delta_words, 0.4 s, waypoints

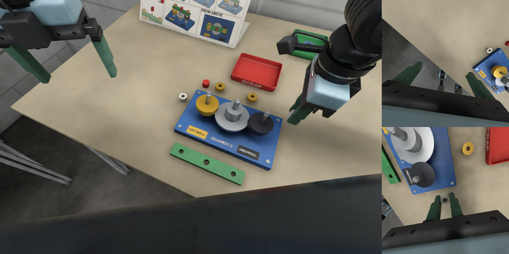R 230 314 215, 1 100 -1, 42 0 91, 21. L -205 219 243, 0 100 0, 99 0 13, 110. Camera 404, 0 86 50, 100 0 0

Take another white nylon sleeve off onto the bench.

R right 31 down 67 away 3 tipaway 0 close 11 L right 0
